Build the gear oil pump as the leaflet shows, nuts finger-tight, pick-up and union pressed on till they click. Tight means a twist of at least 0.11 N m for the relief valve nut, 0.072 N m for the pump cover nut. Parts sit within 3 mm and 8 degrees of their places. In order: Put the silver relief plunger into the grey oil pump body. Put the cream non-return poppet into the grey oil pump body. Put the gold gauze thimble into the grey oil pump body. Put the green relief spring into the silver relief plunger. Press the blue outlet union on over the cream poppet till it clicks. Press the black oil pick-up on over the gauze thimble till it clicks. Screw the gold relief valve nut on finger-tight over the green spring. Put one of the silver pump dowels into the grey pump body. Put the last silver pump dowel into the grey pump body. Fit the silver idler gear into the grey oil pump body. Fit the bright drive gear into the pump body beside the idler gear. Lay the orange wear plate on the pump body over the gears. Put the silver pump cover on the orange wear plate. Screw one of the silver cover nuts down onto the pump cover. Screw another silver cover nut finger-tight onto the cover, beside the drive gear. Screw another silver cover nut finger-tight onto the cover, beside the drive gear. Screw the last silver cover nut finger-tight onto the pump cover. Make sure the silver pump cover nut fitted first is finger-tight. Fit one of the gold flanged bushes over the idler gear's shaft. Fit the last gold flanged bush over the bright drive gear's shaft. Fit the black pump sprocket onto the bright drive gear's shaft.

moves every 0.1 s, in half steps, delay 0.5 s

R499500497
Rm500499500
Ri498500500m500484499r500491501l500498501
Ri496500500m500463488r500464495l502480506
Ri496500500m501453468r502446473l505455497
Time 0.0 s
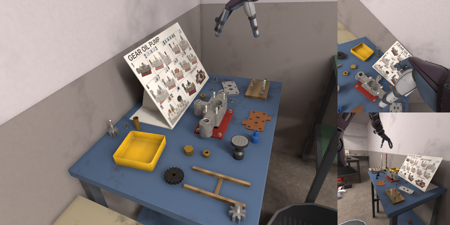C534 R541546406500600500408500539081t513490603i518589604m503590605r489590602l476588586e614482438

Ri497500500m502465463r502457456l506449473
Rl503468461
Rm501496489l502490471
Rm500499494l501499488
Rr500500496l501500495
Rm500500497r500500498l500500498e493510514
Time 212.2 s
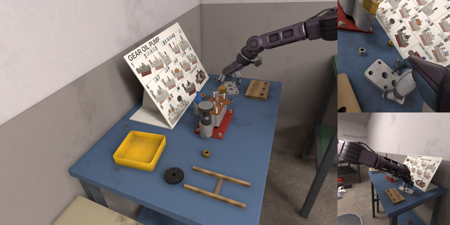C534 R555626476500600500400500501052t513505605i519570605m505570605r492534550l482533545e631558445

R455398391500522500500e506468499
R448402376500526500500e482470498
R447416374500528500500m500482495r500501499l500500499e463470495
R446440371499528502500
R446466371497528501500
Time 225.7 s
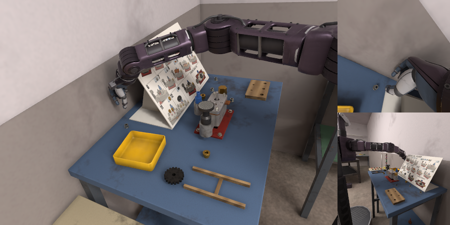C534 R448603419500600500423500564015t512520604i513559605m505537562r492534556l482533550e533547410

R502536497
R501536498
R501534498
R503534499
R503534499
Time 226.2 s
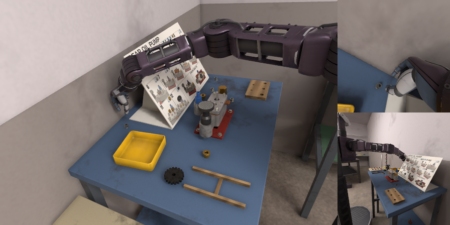C534 R447610419500600500421500562015t512520604i513559605m505537562r492534556l482533550e532550410

R502532497
R502528497
R504520498
R503510499
hold
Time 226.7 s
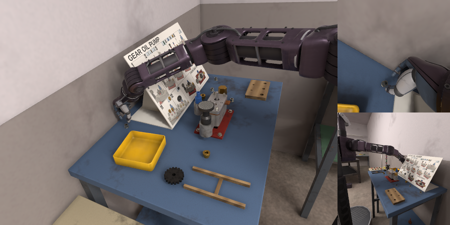C534 R447619419500600500421500562015t512520604i513559605m505537562r492534556l482533550e531554408

hold
hold
Rt500506500i499496500
hold
Ri500496500
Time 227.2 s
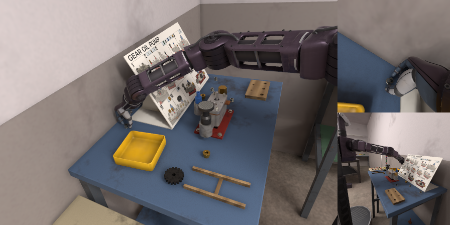C534 R447625419500600500421500562015t512520604i513559605m505537562r492534556l482533550e530557406

Rt500504500i500496500
Rt500504500i500496500
Rt500504500i500496500
Rt500504500i500496500
Rt500501500i500499500
Rt501505498i501495498m500500499r500500499l500500499
Rt501509497i502491497m500500497r500500497l500500498
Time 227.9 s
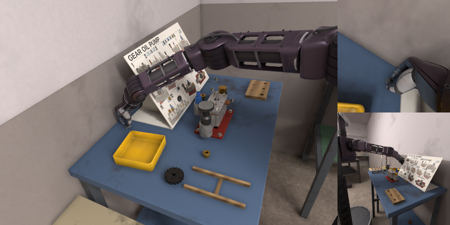C534 R447625419500600500421500562007t512526604i513554605m505537562r492534556l482533550e530557406

Rl501500498
Rm500500497l501500498
Rm500500497r500500498l501501498
Rr500500498
Rt501509497m500500497r500500498l500500498
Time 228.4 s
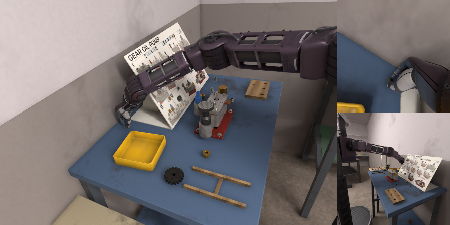C534 R447625419500600500421500562003t513529604i513551605m505537562r492534555l482533550e530557406

hold
R501492498m500500498r500500498l500500498
R502484497m500500498r500500498
R502464489
R505442477
R507424450m500501498r500501499l500501499e512462515
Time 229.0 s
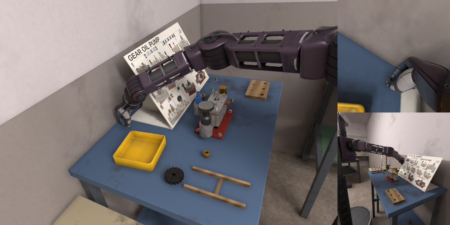C534 R447625419500600500421500562002t513529604i514550605m505537557r492534551l483533546e530557406

R511414421e505458511
R512410398
R515412387
R514428396t501508498r499501499l500501499
R511450411
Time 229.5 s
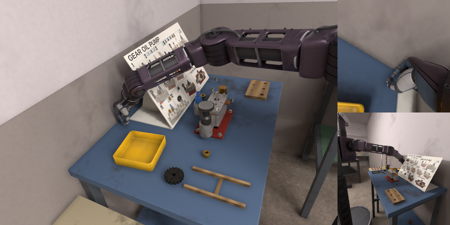C534 R447619417500600500421500562002t513530604i514551605m506537554r492533549l482533544e531554408

R508482441
R505506467
R503512488
R502506497
hold
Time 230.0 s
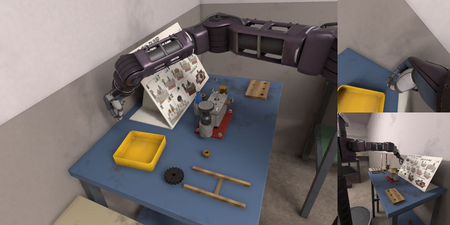C534 R450598394499600500421499562002t513530604i514551605m506538552r492535548l482535543e531545408

hold
hold
R501488498e502486501
R501472498e502470501
R502454497e502454501
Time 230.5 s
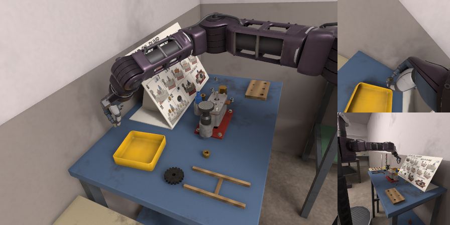C534 R451597386500600500421500562002t513530604i514551605m506538552r491535547l482535543e529545406

R504446498e502448501
R504442498e502448501
R503448499e501456503
R501462498e502460501
R501478498t502508497i500492497r500501500e500472500
hold
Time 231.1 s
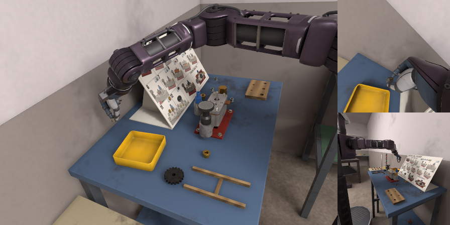C534 R451591386500600500421500562002t513530604i514551605m506538552r491535547l482535543e528540406

hold
hold
hold
hold
B499502495
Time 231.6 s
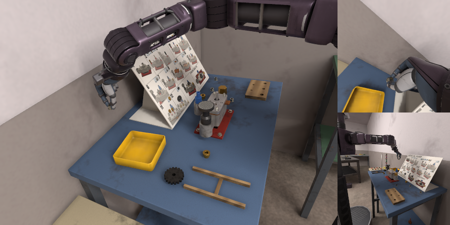C534 R451582386500600500421500562002t513530604i513551605m506538552r491536547l482535543e528529406

B498506485
B497510473
B496515461
B495519450
B494522440
B494525432
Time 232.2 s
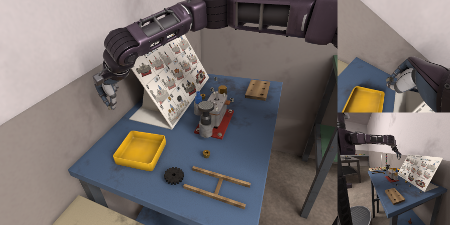C534 R451582386500600500422500562002t514530604i513551605m506538552r491536547l482535543e529529406

B494528428
B493529424
Rt499508498 B493529422
B493529423
B493528426
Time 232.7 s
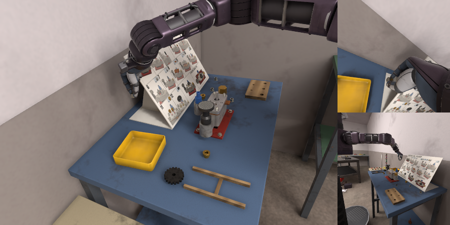C534 R468582403500600500432500574002t514530604i513551605m506538552r491536547l482535543e548529410

B494526432
B494523439
B495520446
B496516458
R500500500 B497512469
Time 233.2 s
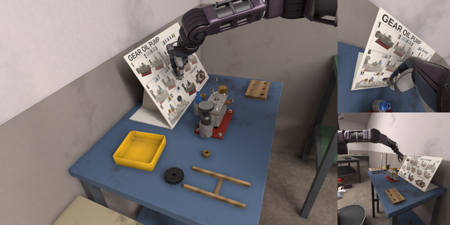C534 R504582425500600500456500590002t513529604i513551605m506538552r491536547l482535543e583529410

B498507481
hold
hold
hold
hold
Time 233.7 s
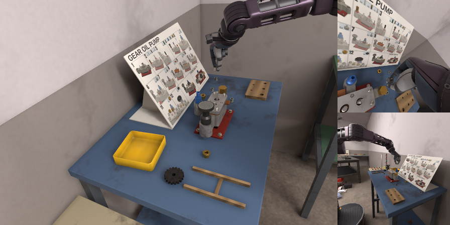C534 R535582435500600500476500597002t512529604i513551605m506538552r491536547l482535543e608529403

hold
hold
hold
R505490496500494500500
R513482492500486500500
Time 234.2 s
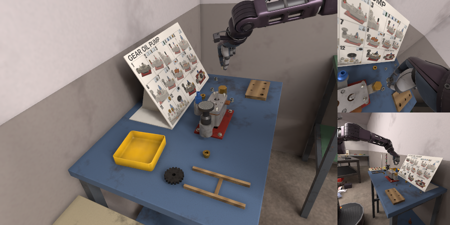C534 R540582437500600500479500598002t512529604i513551605m506538552r491536547l482535543e612529402

R530482484500470500500
R545490475500452500500
R548496467500436500500t502508498
R537498462499426502500
R506500458500422500500
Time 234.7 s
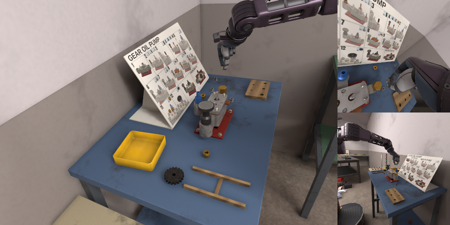C534 R540581436500600500478500598002t512529604i513551605m506538552r491536547l482535543e613529402

R473500458500422500500
R449500457500424500500
R439502457499426502500
R439512457499428502500
R439526457500428500500e440502503
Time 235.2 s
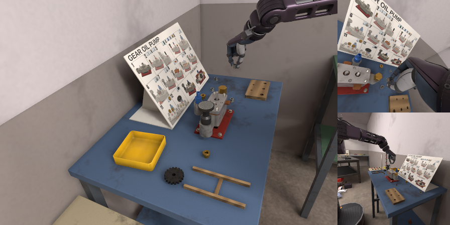C534 R549579430500600500438500579002t513529605i513550605m506538552r491536547l482535543e631530402

R441548456500428500500t500509497e427510502
R441566456500430500500
R444572461500434500500
R451566465499440502500
R467546473501460503500
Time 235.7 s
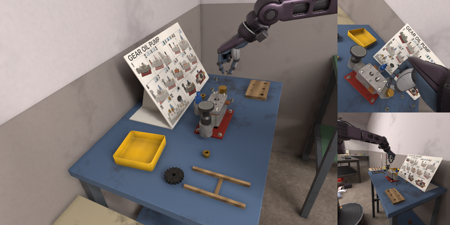C534 R538580420500600500403500525002t514529605i513550605m506538552r491536547l482535543e626530402

R483524482501478503500
R496506492502490501500
R501500496
hold
hold
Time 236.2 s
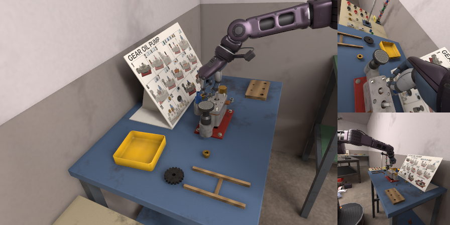C534 R524595410501600499405500467002t513530604i513551605m506538552r491536547l482535543e606537401

hold
hold
R501498498
R503498499
hold
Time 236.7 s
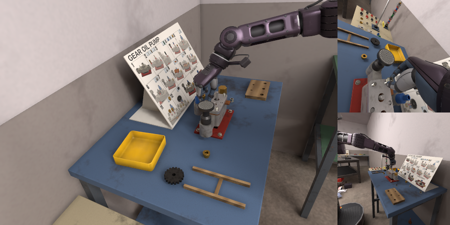C534 R521599408500600500409500458002t513530604i513551605m506538552r491536547l482535543e602540400

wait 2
R501500498
R500502500496500502500
R501504503
R502506501
R501506498
R501506496
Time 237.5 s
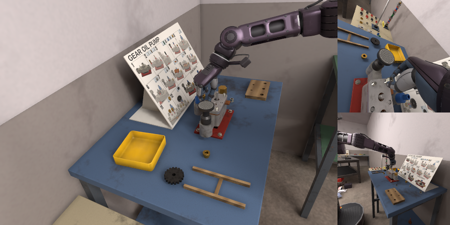C534 R522599409500600500409500458002t513530604i513551605m506538552r491536547l482535543e602540400

R499508497
R501508498
R501506498
Rt499508497
hold
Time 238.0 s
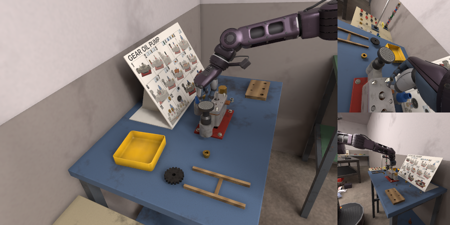C534 R522600409499600498409498458002t513530604i513551605m506538552r491536547l482535543e602541399

hold
R501500498500526500500
R503500499500552500500
R504500498500566500500
R503500499500568500500e523462508
R503500499500566500500
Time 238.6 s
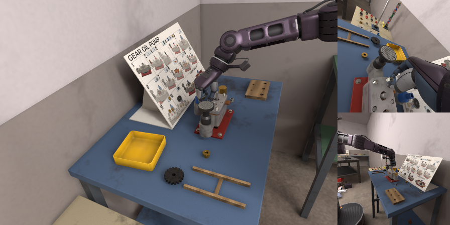C534 R521602409499600498409498458002t513530604i513551605m506538552r491536547l482535543e602542399

R501500498500562500500
R501500498502542501500
hold
R501500498500504500500
hold
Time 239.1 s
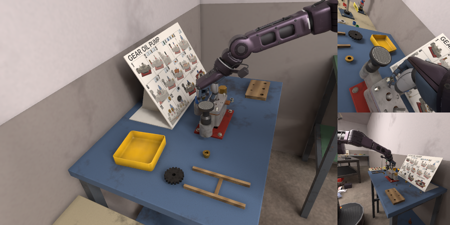C534 R522602409498600498400498502002t512530604i513551605m506538552r491536547l482535543e607537401

R501498498500500500500
hold
Rt501507498
R501500498
hold
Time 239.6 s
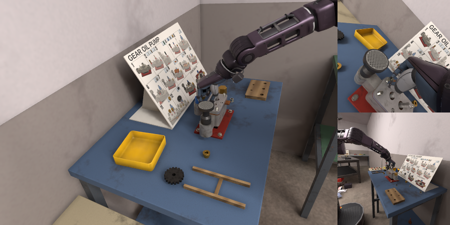C534 R522602409497600499403498526002t512530604i513551605m506538552r491536547l482535543e608534401

Rt500506498i501492498
R501500498501500498500t500503499i500496499
R499500497501500496500t500499500i500501500
R496498485501500496500t500499500i500501500
R489498469
R501498477
R525498502t500499500i500499500
R527498532t500498500m500500502r500499504l500499501
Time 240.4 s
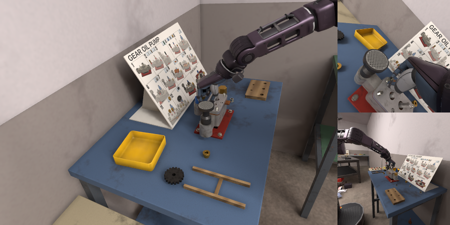C534 R522602409498600499403498526002t512530604i513551605m506538552r491536547l482535543e608534401

R502498547i500499500m500499506r500499503l500498504
R480502534r500500503
R460500495i500496499m500499503r500500502
R470498461t501499501i500499500m500499503l501500503
R499496447m500499503r500500502e502490501
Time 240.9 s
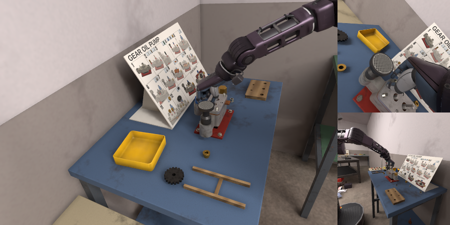C534 R523602406500600500403500526005t512528604i513553605m506538552r491536547l482535543e608534401

R525496462i500501500l501499502
R539496495t509505500l500500501
R528500530t503502499m500501501r500500501l500500501
R502500547t500500499
R480502534i499495499
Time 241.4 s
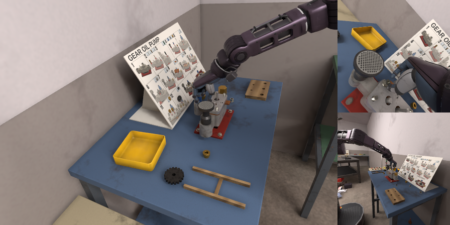C534 R519602410500600500403500526008t507524604i513552605m506536558r492535552l482533547e604534401

R462500496m500500501r500499501
R470498461i500499500
R499496447
R525496462t506503500r500499501
R538496497t508506500e541492508
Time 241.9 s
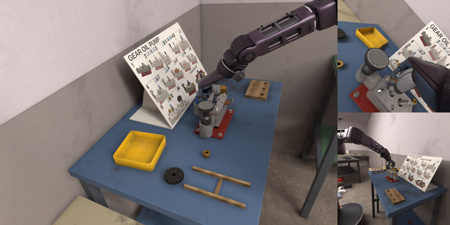C534 R523602411500600500403500526007t514526604i513556606m506536561r492535554l482533549e608533401

R528500530t502502500e526490505
R502500547t500501500e498496499
R480502534
R462500496i500497499
R473500461
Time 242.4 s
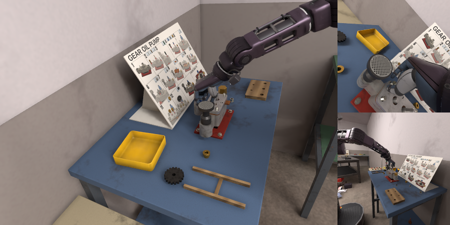C534 R521602406500600500403500526008t511524604i513553605m506536562r492534555l482533550e606534401

R499496447
R524496463i500501500
R538496497t508505500
R528500530t502502500
R502500547
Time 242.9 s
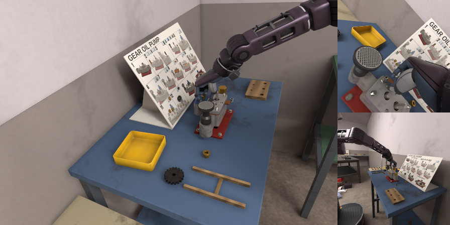C534 R520602412500600499403500526006t513526604i513553605m506536562r492534555l482533550e604533401

R479502532t499499500i499494499
R461500493e458494491
R472498462i500499500e473492494
R498496448
R524498463t506504500
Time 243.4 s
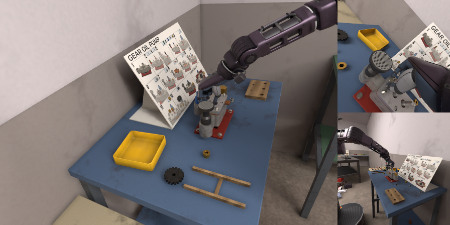C534 R523602408499600500403499525008t514526604i513558606m506537562r492534555l482533550e608533401

R538496497t508506500
R528500530t502502500
R504500548
R479502532
R461498493
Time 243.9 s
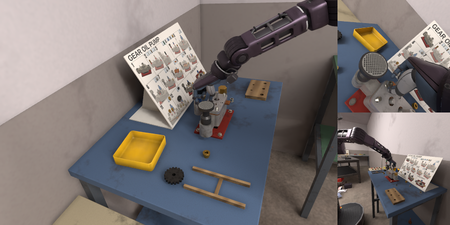C534 R519603408500600499403500526011t507521605i513553605m506537562r492534555l482533550e604532401

R470498461t499500500
R499498447e502492501
R525498462t506504500e524490507
R539498495t509506499
R528500526t503502499
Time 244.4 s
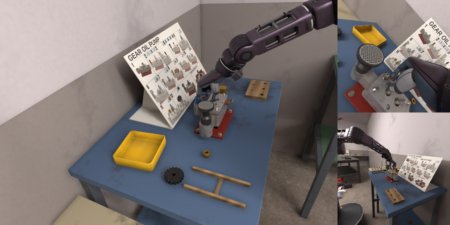C534 R522602413500600499403500526007t513526605i513554605m506537562r492534555l482533550e606533401

R500500536t501500500
R491502532t499499500
Ri500496499
Ri500499500
R499496494
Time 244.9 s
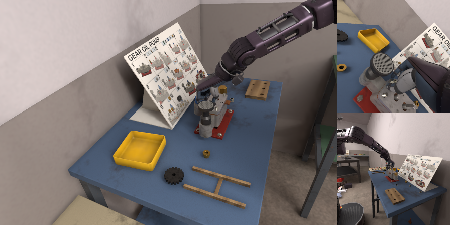C534 R522602406499600500403500526007t513526605i513554605m506537562r492534555l482533550e607532401

hold
R495498497
R479498488
R471498476503500499500
R487496458
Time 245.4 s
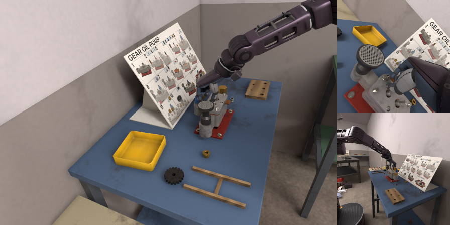C534 R522603412500600499403500526006t513526604i513553605m506537562r492534555l482533550e606532401

R511496454
R532498481t508507500
R539500517t503504500
R518500541t501501500
R490500544e482496498
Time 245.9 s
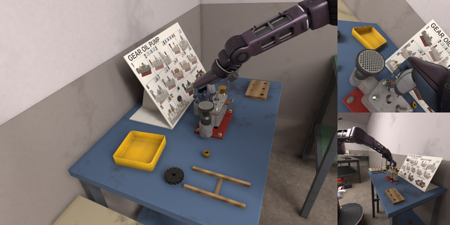C534 R519602410500600500403500526010t509522604i513553605m506537562r492534555l482533550e603532400

R468502515t499499500e464496493
R462498477500500500500e462496492
R484498451e488496497
R512496453e512496503
R533496479t509505500e533498508
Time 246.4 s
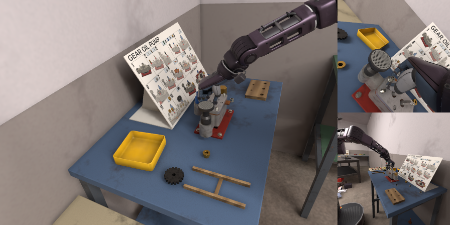C534 R523602409500600501403499525008t513526604i513558606m506537562r492534555l482533550e608532401

R538498515e536498507
R517500540t501501500
R490502544
R468502515
R464498478
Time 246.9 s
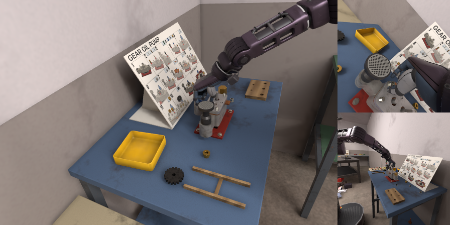C534 R520602406500600500403500526010t510523605i513553605m506537562r492534555l482533550e603531400

R483498453
R510496452
R532496478t508506500
R538498515
R518500541t501501500
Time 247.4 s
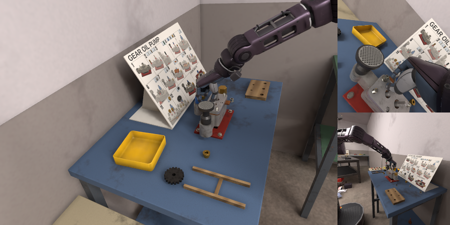C534 R521602412500600500403500526007t513525605i513553605m506537562r492534555l482533550e604531401

R492502545t499500500e482496495
R468502515i500494499
R461498479i500498500
R483498453
R513496451
